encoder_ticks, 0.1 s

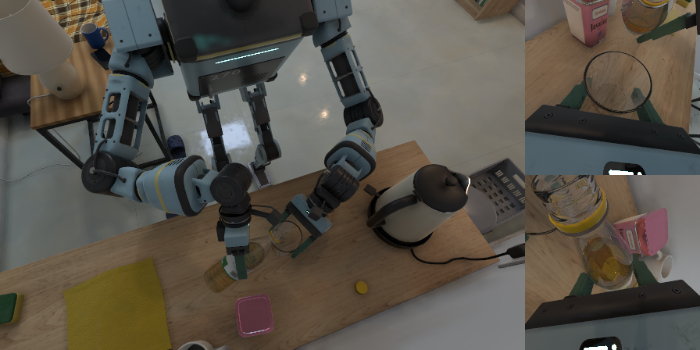R joints 99 31 -64 102 -143 95 -17, 635 -170 101, 60 -12 -79, 76 -25 61, 60. L joints 81 16 -50 86 -114 57 -23, 609 -49 45, 30 -76 -58, -93 -36 -1, 75. Torso joints 353. Camera 761 -181 792, -42 17 -89, 34 94 2
3169,2398,1325,3208,424,3132,1859,60,2967,2229,1477,3030,756,2693,1787,75,353

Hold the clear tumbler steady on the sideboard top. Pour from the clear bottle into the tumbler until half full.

3175,2394,1312,3209,410,3144,1855,50,2967,2229,1477,3031,755,2693,1787,65,353
